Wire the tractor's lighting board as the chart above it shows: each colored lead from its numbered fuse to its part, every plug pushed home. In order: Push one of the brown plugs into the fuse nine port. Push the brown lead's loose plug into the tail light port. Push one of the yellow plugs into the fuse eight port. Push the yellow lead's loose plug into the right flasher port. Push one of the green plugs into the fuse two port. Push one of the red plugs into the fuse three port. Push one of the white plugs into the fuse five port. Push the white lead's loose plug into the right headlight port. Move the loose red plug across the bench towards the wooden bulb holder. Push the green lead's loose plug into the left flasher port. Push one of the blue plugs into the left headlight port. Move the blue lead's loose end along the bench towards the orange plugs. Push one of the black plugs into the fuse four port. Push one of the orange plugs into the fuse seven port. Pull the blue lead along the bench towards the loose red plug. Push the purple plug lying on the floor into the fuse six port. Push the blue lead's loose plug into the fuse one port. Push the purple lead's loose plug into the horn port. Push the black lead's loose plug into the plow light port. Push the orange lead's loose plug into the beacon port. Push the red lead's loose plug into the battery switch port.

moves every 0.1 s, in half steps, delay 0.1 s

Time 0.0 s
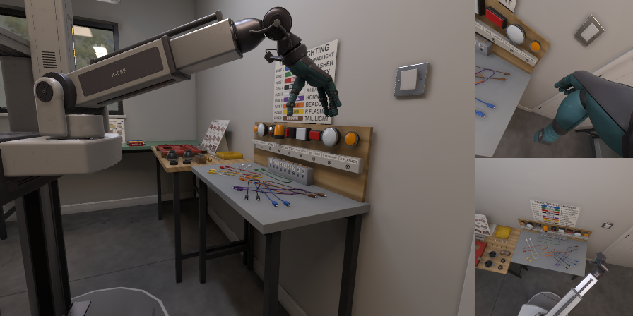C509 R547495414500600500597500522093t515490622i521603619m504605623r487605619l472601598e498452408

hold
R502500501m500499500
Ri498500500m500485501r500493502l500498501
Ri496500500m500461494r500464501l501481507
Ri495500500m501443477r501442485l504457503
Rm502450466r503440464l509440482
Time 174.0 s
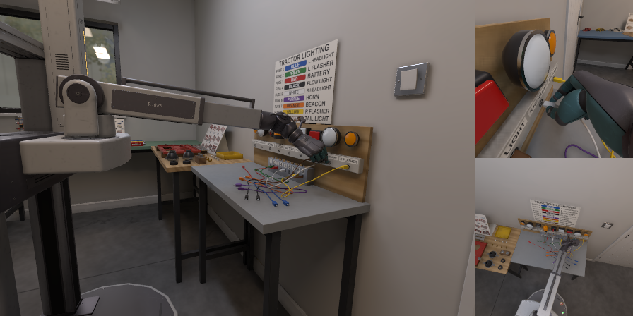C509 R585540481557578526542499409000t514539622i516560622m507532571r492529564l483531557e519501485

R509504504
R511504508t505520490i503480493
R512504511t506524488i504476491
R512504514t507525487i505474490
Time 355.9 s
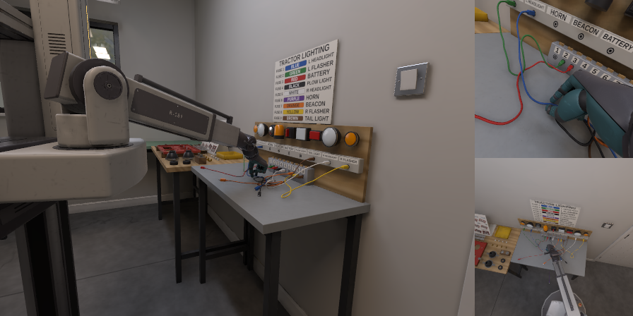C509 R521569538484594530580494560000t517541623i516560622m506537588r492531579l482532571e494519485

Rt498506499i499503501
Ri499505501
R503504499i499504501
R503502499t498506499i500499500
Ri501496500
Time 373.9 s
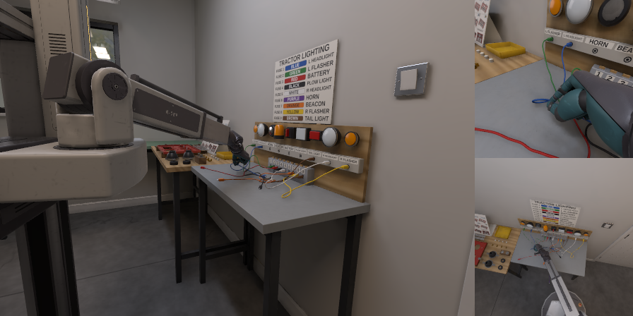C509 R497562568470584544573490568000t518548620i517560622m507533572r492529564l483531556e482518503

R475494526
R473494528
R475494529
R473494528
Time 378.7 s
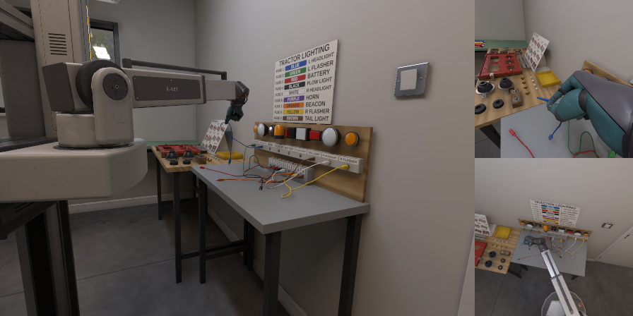C509 R485506576454585526535490593000t518548620i517560622m507533571r492529564l483531556e490471514

hold
hold
hold
hold
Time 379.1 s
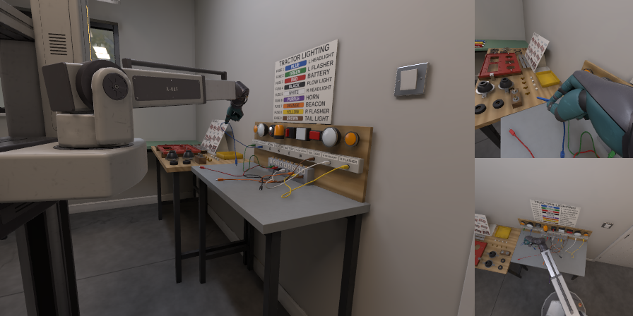C509 R485506576454585526535490593000t518548620i517560622m507533571r492529564l483531556e490471514

hold
hold
hold
hold
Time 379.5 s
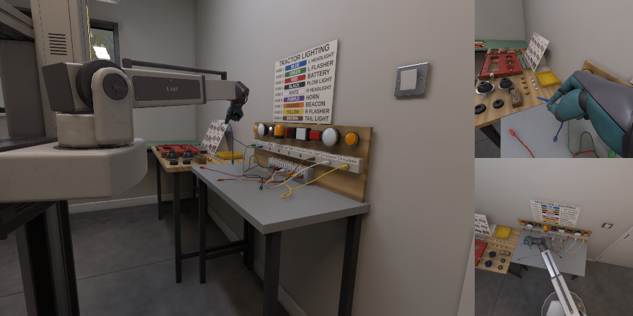C509 R485506576454585526535490593000t518548620i517560622m507533571r492529564l483531556e490471514

hold
hold
hold
hold
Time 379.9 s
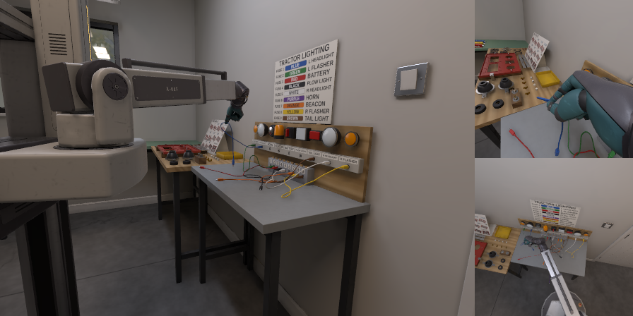C509 R485506576454585526535490593000t518548620i517560622m507533571r492529564l483531556e490471514

hold
hold
hold
hold
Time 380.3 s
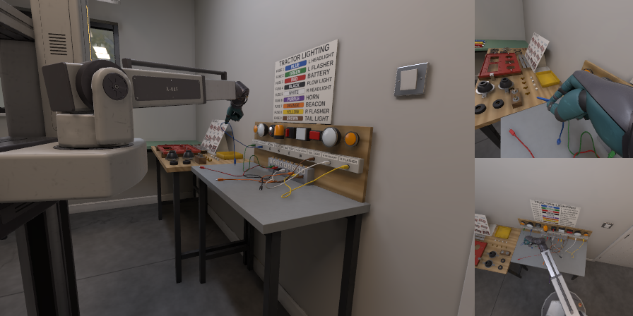C509 R485506576454585526535490593000t518548620i517560622m507533571r492529564l483531556e490471514

hold
hold
hold
hold
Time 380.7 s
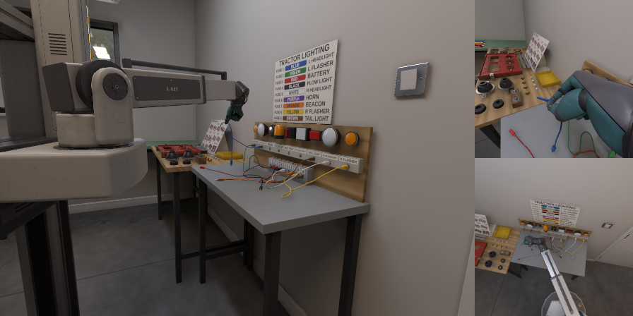C509 R485506576454585526535490593000t518548620i517560622m507533571r492529564l483531556e490471514

hold
hold
hold
hold
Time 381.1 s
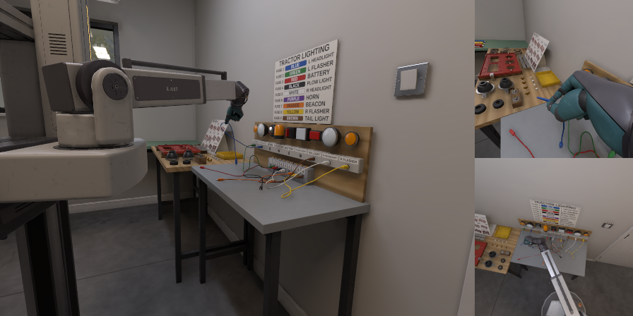C509 R485506576454585526535490593000t518548620i517560622m507533571r492529564l483531556e490471514

hold
hold
R503520507
R505540518499498502500
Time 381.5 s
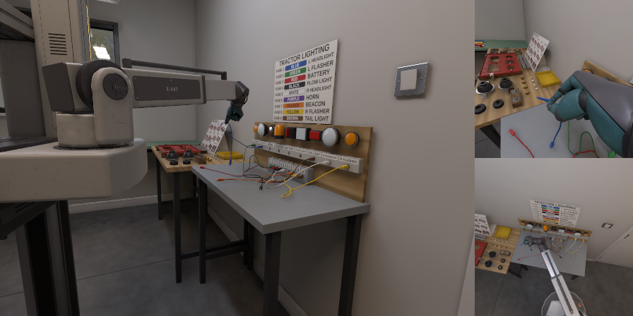C509 R485508576454585526535490593000t518548620i517560622m507533571r492529564l483531556e490472514

R507552525
R508552523500500500500
R506556519
R503554514
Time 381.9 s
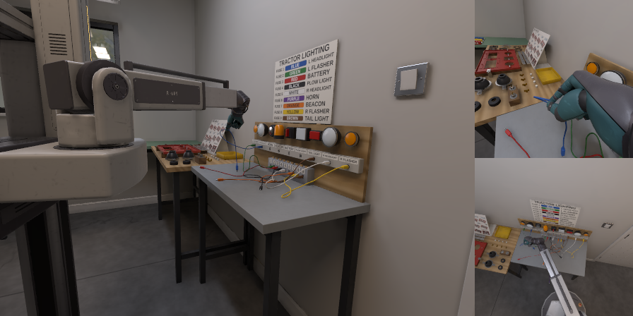C509 R486518581453585525534491594000t518548620i517560622m507533571r492529564l483531556e491479519

R494552505500498500500
R483550493500496500500
R470548479500494500500
R458548469500492500500
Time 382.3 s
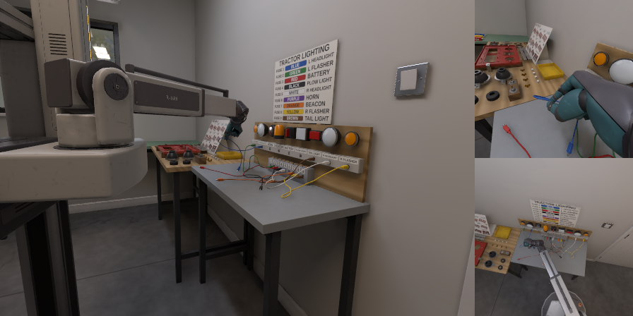C509 R483529581452584524532491594000t518548620i517560622m507533571r492529564l483531556e491489520

R450548463
R445548464
R443550473500506500500
R444554483500512500500
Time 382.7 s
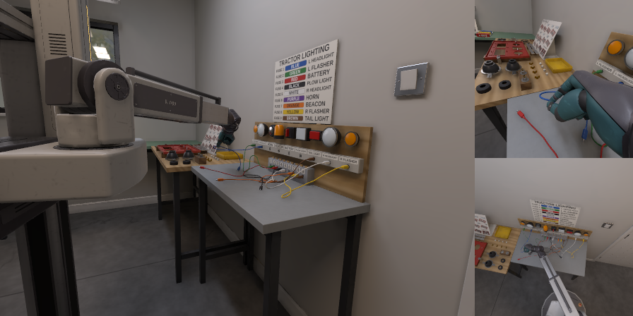C509 R470541574452585524531491595000t518548620i517560622m507533571r492529564l483531556e479501512

R448554498500518500500
R453556511500520500500
R463552525500522500500
R473548535500524500500
